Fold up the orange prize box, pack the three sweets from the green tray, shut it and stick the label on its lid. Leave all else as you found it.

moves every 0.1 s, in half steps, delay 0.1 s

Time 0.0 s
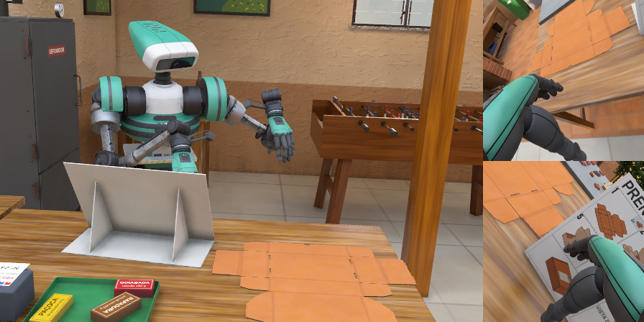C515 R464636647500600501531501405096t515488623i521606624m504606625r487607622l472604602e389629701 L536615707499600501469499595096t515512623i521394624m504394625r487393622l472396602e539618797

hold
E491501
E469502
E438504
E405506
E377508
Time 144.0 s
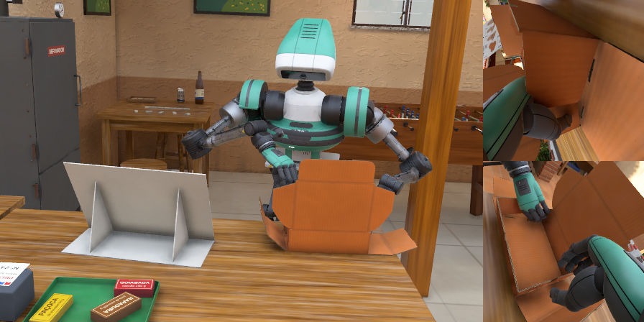C515 R539630655509599490574487434035t515522624i521572626m504572626r487572622l473574609e462613732 L604662630498564423599490490000t516457622i521443625m504445625r487447622l473445609e672628733

R455500487492464494500
R453500488491462496500
R453500488491462496500
R455500487493464496500
R455502487492464494500
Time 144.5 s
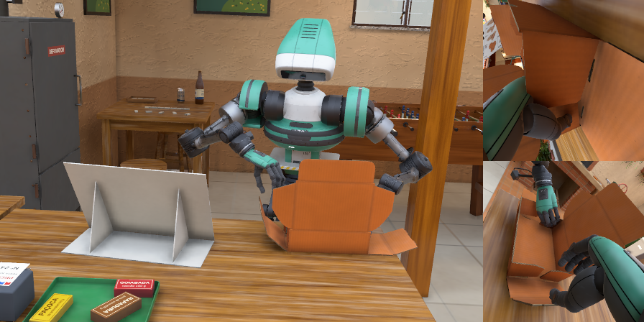C515 R527630652518597487591478465038t515520624i521574626m504573626r487574622l473575609e459613735 L604662630499564423599490490000t516457622i521443625m504445625r487447622l473445609e672628733

R453502486492464492500t500498500i500501500m500502500r500502500l500502500
R448512485494468485500t500497500i500502500m500503500l500503500 Lt499488495i500513495m500501499
R446524483496474476500r500502500
R450536484500484469500
R457542485505492465500t500499500i500502500m500501500r500502500l500501500
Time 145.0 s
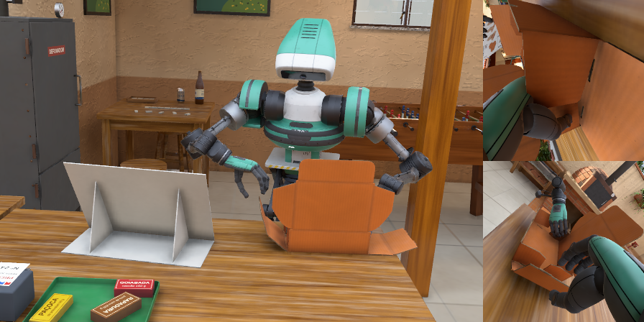C515 R514632648535593488593464495042t515518624i521575626m504575626r487576622l473578609e463614731 L604662630499564423599490490000t516457623i522443625m504446624r487447622l473445609e672628733

R465550487505496465500t500498500m500502500r500502500l500502500
R474558488505498464500
R486570493505498464500
R497572497501498467500
R502548499501498479500
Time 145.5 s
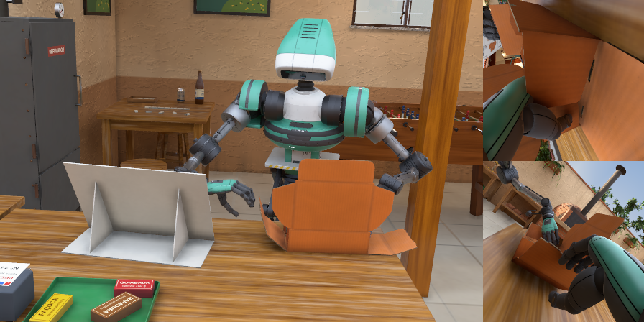C515 R507646645566575494575434497046t515516624i521577626m504578626r487578622l473580609e472618725 L604662630499564423599490490000t516457623i522443625m504446624r487447622l473445609e672628733

R502516499
hold
hold
hold
hold
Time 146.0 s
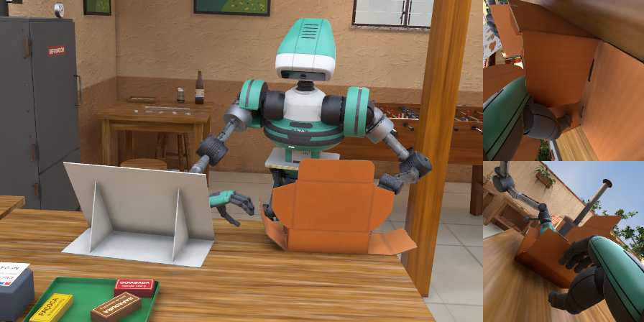C515 R508651645572569494569427498046t515516624i521577626m504578626r487578622l473580609e477617721 L604662630499564423599490490000t516457623i522443625m504446624r487447622l473445609e672628733

R499500502
R499498502
hold
hold
hold
R526502489500498500500
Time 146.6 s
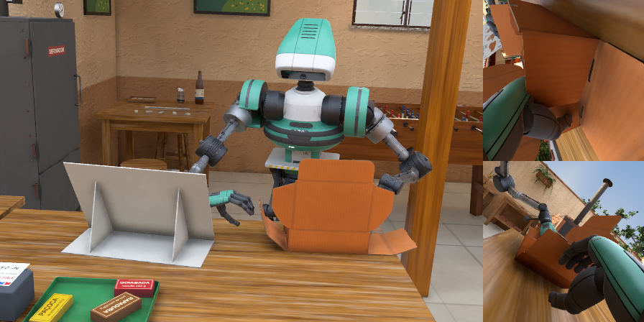C515 R508651645572569494569428498046t515516624i521577626m504578626r487578622l473580609e477618722 L604662630499564423599490490000t516457623i522443625m504445624r487447622l473445609e672628733

R553502480500494500500
R564490483498496501500
R562476494496502501500e492528525
R560474500494506502500e481538538
R561478502493508498500m500500499e489538536
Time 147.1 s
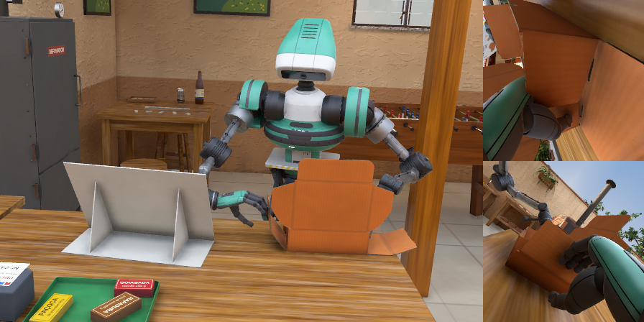C515 R520649642572569495569428500046t515516624i521577626m504578626r487578622l473580609e480619721 L604662630498564423599490490000t516457622i522443625m504445624r487447622l473445609e672628733

R563488502492510492500e503538532
R564498499489512489500 L501502498t499488495i498514494
R561508496486514493500i499501499
R552512494486514504500t500502500i499499499m500498500r500498500l499498500
R540506493488512516500t501505499i500496499m500499500
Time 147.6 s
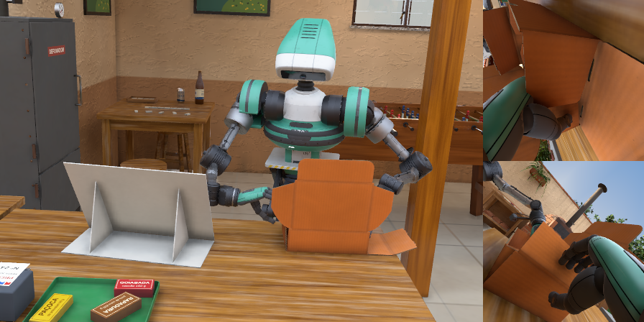C515 R537647642574565481566425500046t515516624i521577626m504578625r487578622l473580609e481629729 L604662630499564423599490490000t516457622i521443625m504445624r487447622l473445609e672628733

R530504496488512526500t501511499i500494500m500498500r500497500l500497500
R522506496488510532500t501520496i500489499m500496499
R517508495486510533500t501520496i500489499m500495499r500497500l500497500
R515508494484510531500t501514497r500494500l500494500
R513510494483510529500t500507499i500493499m500497500r500494500l500494500e479490506
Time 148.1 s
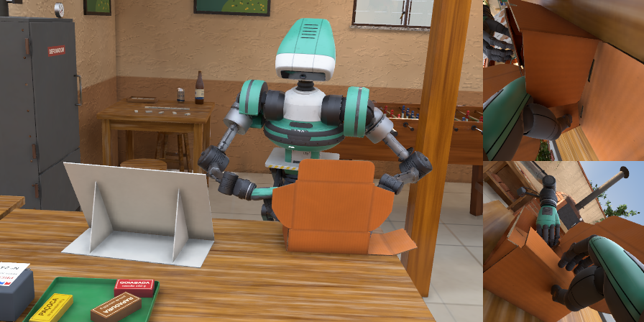C515 R544649640554577466582442500029t516527623i521570625m504573624r487575622l473577609e478630733 L604662630499564423599490490000t516457623i520443625m504445624r487447622l473445609e672628733

R509512494483510529500t500499501i500498500m500500501r500494500l500494500 Li500513495m500502499
R507520494483508529500
R506526492481508530500
R504530491483508529500
R502530491491504519500t500502499
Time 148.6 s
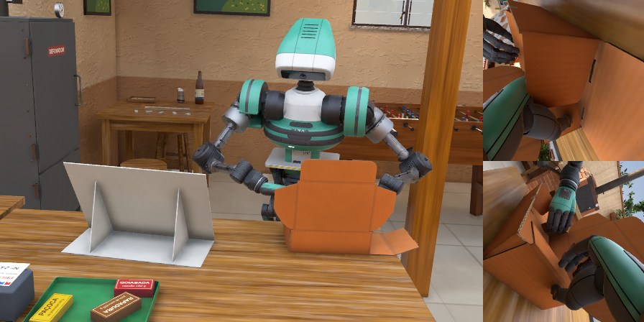C515 R545650638530580448594466501031t516526624i520573625m504572625r487567622l473569609e473628734 L605662630499564423599490490000t516458623i521443625m504446624r487447622l473445609e672628733

R498528492499502511500
hold
hold
R497522495 Lt499490496i499510496m501500500
R497520495 Lt500497499i500504499m501500500
R497516495 L498500501t500501500i500499500m500499500r500499500
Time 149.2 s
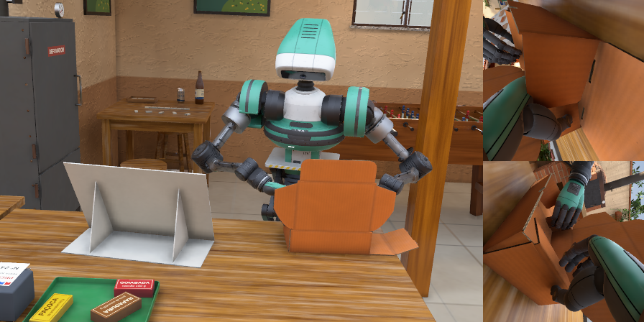C515 R546650638523579444596472501033t516525624i520574625m504572625r487567622l473569609e472628735 L604662630499564423599490490000t516458623i521443625m504446624r487447622l473445609e672629733

R497512495 Ll500499500
L500500500500500500500i500499500m499499500r500498500l500498500
L501500498t500501500i500499500m500498500r500498500l500497500
L500502494498500501500t500503500i500496500m500496500r500496500l500496500
L501506487496500499500
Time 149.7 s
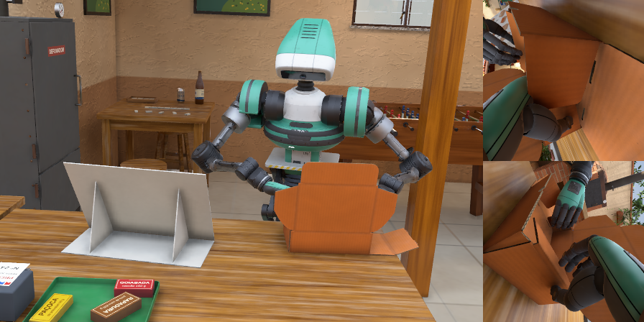C515 R546650637523580444596473501033t516525624i520574626m504572625r487567622l473569609e472627734 L604662630499563423599490490003t516461623i521441625m504444624r487445622l473443609e672628734

L500508485494500500500i500498500
Rt500504500i500493499m500499500r500499500l500499500 L498508486l500499500
Rt501504500 L499508488496500501500
Rt501505499 L499508490494500500500t500500499
R498504499500500500500t501505499i500494499m500499500r500499500l500498500 L500506492
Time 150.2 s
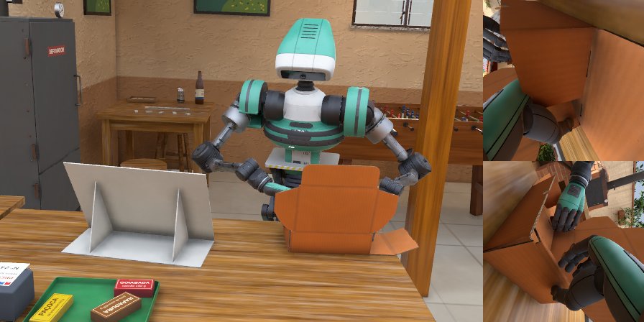C515 R546651637522580444597474500030t515526624i521572625m504571625r487566622l473568609e472627734 L604663627499560420599490491009t516463623i521439625m504441624r487442622l472440609e671629733

hold
Rr500499500 L500502500
Lt500499500
R498506499 Lt499506502i500502500m500499502r500498500l500498500
Rm500499500 Lt500499500i500504499m500499501r500502500l500502500
Lt501489497i500508498m500502500r500498500l500498500
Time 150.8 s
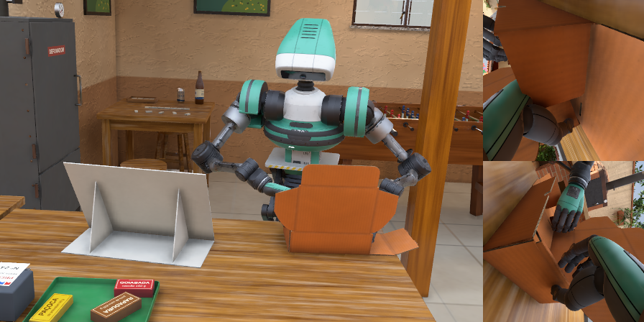C515 R546651637522580443596474500029t515526624i521571625m504570625r487565622l473567609e472627734 L604664626499560420599489491011t516466623i521439625m504441625r487442622l472440609e670630732

Lt502479493i499512496m500505498r500503500l500502500
Li499509497l500503500
Lt502475488i499513494m501506497r500503500
Rt501504499
Rt501503500m500501500 Lt503475486i500514493
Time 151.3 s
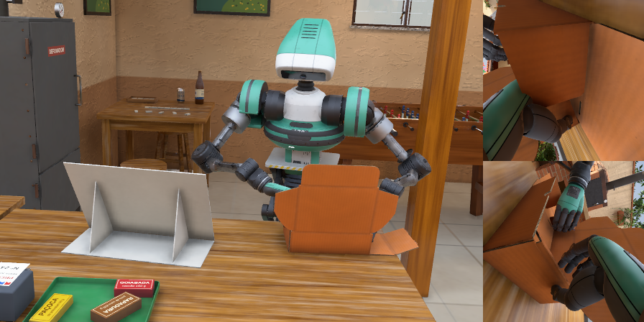C515 R546651637522580443597474500029t515526624i521571625m504569625r487565622l473567609e472627734 L605664626499560420599489491000t516459622i520445624m504447622r487445622l472443609e670630732

Ri500495500 Lt503473485i500516493m500503499
Rt501503500 Lt503471484i500519491m500505498r500502500l500501500
Ri500497499 Lm500506498r500503500l500502500
Rt501502500i500497499 Lt503471484i500520491
Rt501501500 Ll500502500
Rt501500500i500497500m500501500
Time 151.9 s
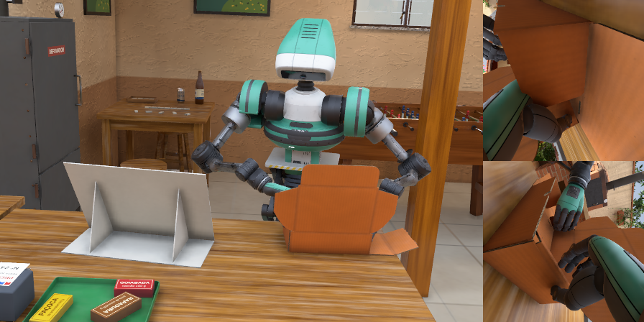C515 R546651637522580443597474500030t515525624i521571625m504570625r487565622l473567609e472627734 L605664626499560420599489491000t516458622i519445624m505448623r487448622l472445609e670630732

L496506501502500501500
L497508503506500500500
L497512503508502500500
L497514503508502500500
hold
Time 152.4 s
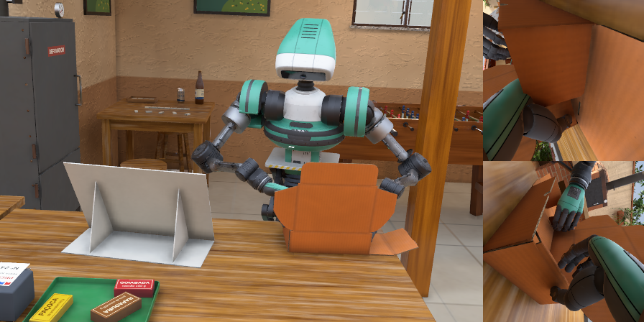C515 R546651637522579443597474500031t515524624i521570626m504571625r487565622l473567609e472627734 L605664626499563422599490491000t516458622i520445624m505448623r487448622l472446609e670630731

Rt500501500
hold
hold
L496516501506502500500
R497506497501500502500 L496518501508502500500
R497514490497500505500
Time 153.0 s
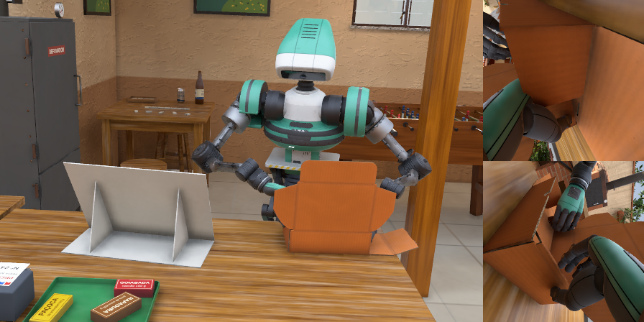C515 R546651637522580443597474500032t515524624i521570626m504571625r487565622l473567609e472627734 L605665626499564423599490491000t516458622i520445624m505448623r487448622l472446609e670629731

R500522484492498510500t501504499m500499500
R500522484486500516500t501509498i500497499m500498500
R498518486484502519500i500496499r500499500 L498516501
R498512492489502511500t501508498m500498500l500499500
Rt501508499i500496500
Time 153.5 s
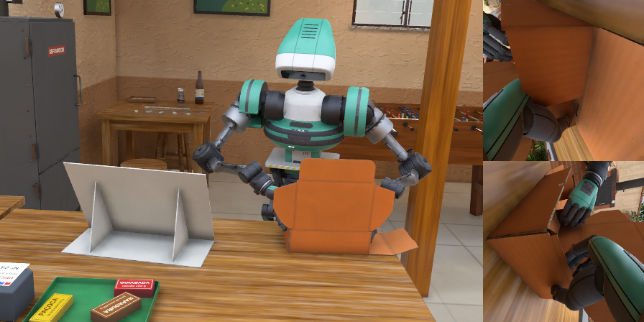C515 R545655635513576436599485502027t516527624i521568625m504569625r487565622l473567609e473628734 L605665626499565424599490490000t516458622i520445624m505448623r487448622l472446609e670629730

Rt501508498i500495499
Rt501509498i500494499m500498499r500499500l500499500
Rt501511497i500493498m500497499
Rt501512497r500499500
Rt502513497i500493499l500499500
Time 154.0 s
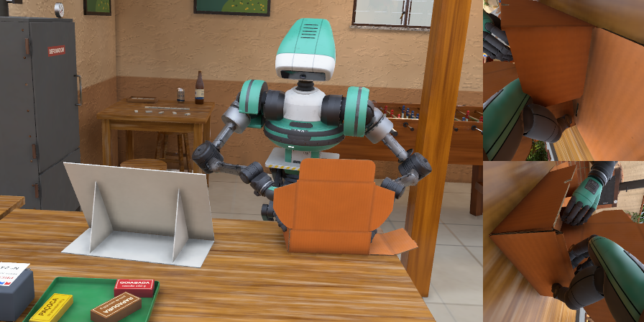C515 R545655634512574434599486502022t516530623i521566625m504567624r487563622l473565609e473628734 L605665626499565424599490490000t516458622i520445624m505448623r487448622l472446609e670629730

Rt502513497m500499500r500499500
Ri500493499m500498500
Rt501509498i500496499m500499500
Rt501505499i500498500m500501501
Rt501503500i500499500m500502501 Lt504471485i500521490m500506497
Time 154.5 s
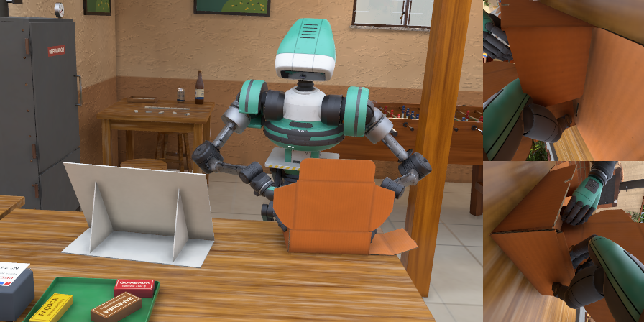C515 R544655634512574434599486502018t516531623i521564625m504564624r487562622l473564609e473628734 L605665626499565424599490491000t516458622i520445624m505448623r487448622l472446609e670629730

R503504495497500505500t501507498i500498499
R500510492489500513500t502511497i499495499m500499500
R497514490483500521500t502519494i499492498m500497499
R497516488480500524500t503522492i499489497m500496498
R497516488485500521500t503523491i500486496m500495498r500499500l500499500
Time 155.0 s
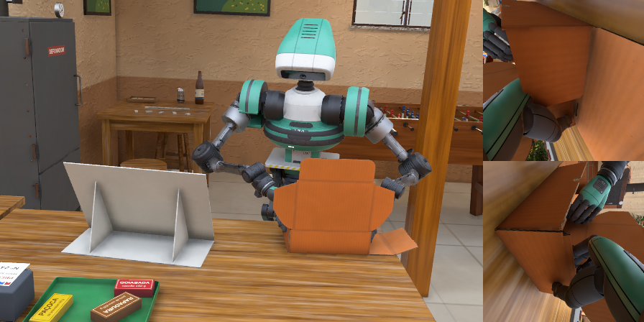C515 R544656634505570428600496503018t516532623i520565625m504565625r487562622l473564609e472628734 L605665627499565424599490490000t516458622i520445624m504448622r487448622l472446609e670629730

R498516492493500512500t503523491i500485495m500496499r500497500l500497500
R498516494t503523491i500484495
R498518494501502504500t503524491i500483495m500497500
R500518494502502506500t504524490m500497499
R500520494t505525489i500483494
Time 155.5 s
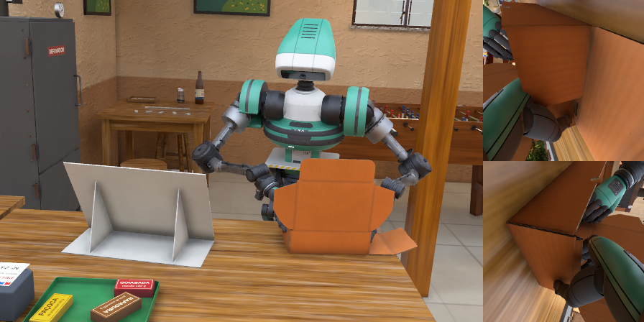C515 R543656633498563423600506502012t515535622i520564625m504560623r487559622l473562609e472628735 L605665627499565424599490491000t516458622i520445624m504448623r487448622l472446609e670629730

R500520494503500503500
Rt505527488i499483494m500497499
hold
Rt506528487i499482494m500496499
Rt507529486m500496498
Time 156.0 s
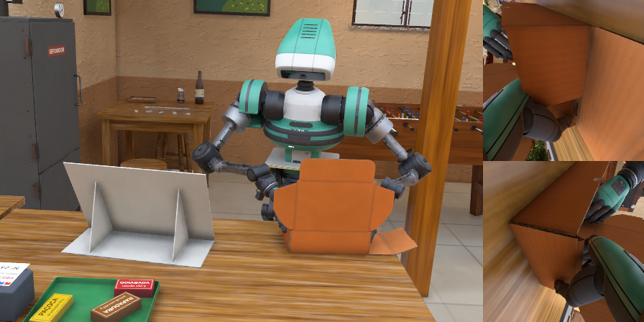C515 R543657633497563422600508502010t514536622i520562625m504559623r487559622l473561609e473628735 L605665627499565424599490491000t516458622i520445624m504448623r487448622l472446609e670629730

hold
Rt507531485i500481493m500495498
Rt507532484i500480492
hold
hold
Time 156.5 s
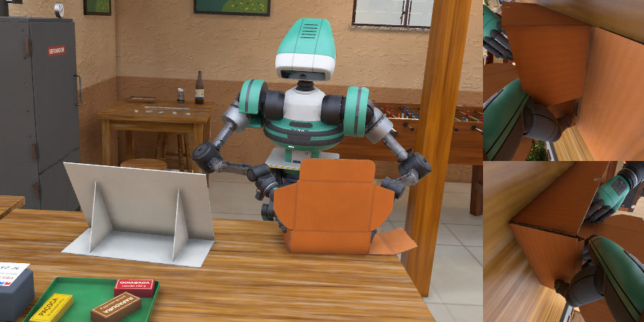C515 R543657633497563422600508502009t514537622i521562625m504559623r487559622l473561609e472628735 L605665627499565424599490491000t516458622i520445624m504448623r487448622l472446609e670629730

hold
Lt503472485
R502524493t507525488i499484494m500497498
R502536493t506518493i499488496m500499499
R502546493503500505500t502513495i499490497m500501500
R503554495505500517500t502510497i500493499m500503502
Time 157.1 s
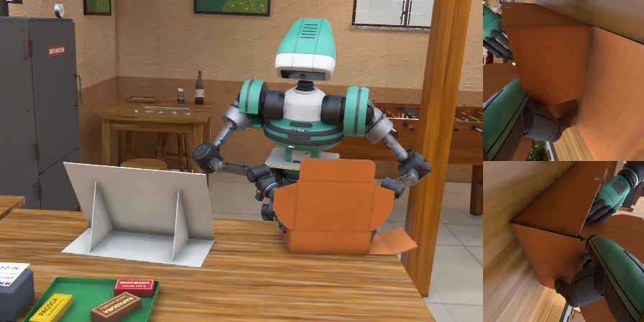C515 R543658633497563422600507502008t514536622i521560624m504558622r487559622l473561609e473628735 L605665627499565424599490491000t516458622i520445624m504448623r487448622l472446609e670629730

R503546497504500522500t502509498i500495499
Rt503508498m500502501
R501528498502500506500t503507498i500497499
Rt503506498m500502500
Ri500498499
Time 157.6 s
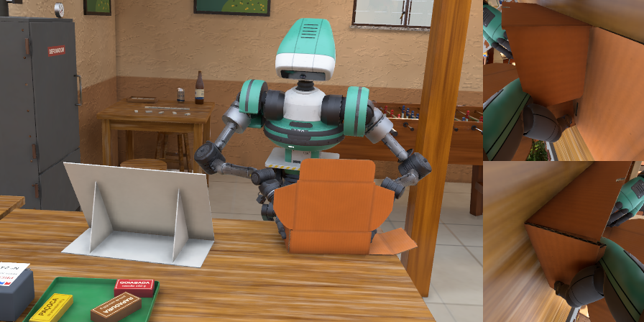C515 R543662632491563423598518503012t513534623i520560625m504562624r487559622l473561609e475628733 L605665627499565424599490491000t515458622i520445624m504448623r487448622l472446609e670629730

Rt502505499
hold
R499516496498502499500t503513496i500494498m500498500
R499496496497502488500t504526489i500487495m501494498
R497486497496502485500t506534483i500482493m501492497
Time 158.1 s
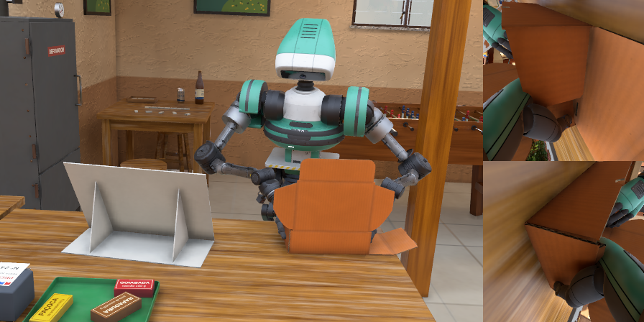C515 R544662632492565424598517504013t514533623i520560624m504563624r487559622l473561609e475628732 L605665627499565424599490491000t515458622i520445624m504448623r487448622l472446609e670629730

R499486496
Rt503533483i499481492m500495498r500498500l500498500
Ri498481492m500495499r500497500l500497500
hold
hold
